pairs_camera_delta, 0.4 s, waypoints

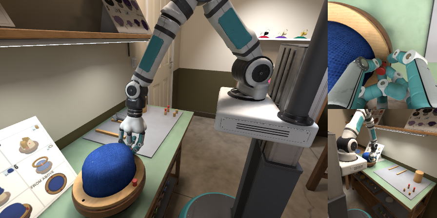R -134 171 685, -12 97 20, 98 8 18, 7, tips 0 -16 148, 28 -9 146, 7 8 146, -5 7 146, 20 7 93. Base. Camera 1349, 2 -92 -40

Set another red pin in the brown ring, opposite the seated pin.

position x=-1 y=+5 z=+2 rotation rx=-0.9 ry=-0.1 rz=+0.3 grip=-7 thumb thumb_x=+0 thumb_y=+9 thumb_z=-8 index index_x=+0 index_y=+0 index_z=+0 middle middle_x=-7 middle_y=-5 middle_z=-4 ring ring_x=+8 ring_y=-5 ring_z=-5 little little_x=+0 little_y=+1 little_z=+0 | base forward=+0 left=+0 turn_left=+0.0
